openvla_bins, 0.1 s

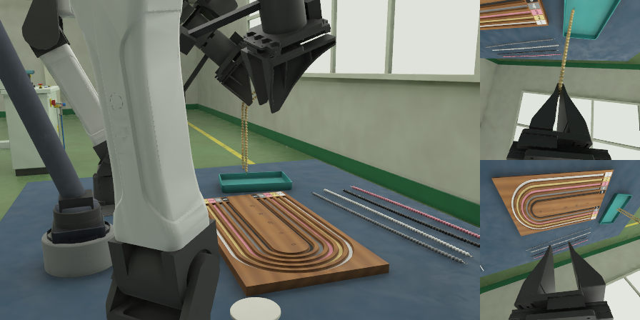R 38 -82 605, 21 80 56, -45 -43 78, 30. L 15 -129 954, 76 64 14, 2 -24 97, 5. Camera 272, -2 -98 -20

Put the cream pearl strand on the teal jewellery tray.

128 128 128 128 128 128 102 126 126 138 132 117 134 11
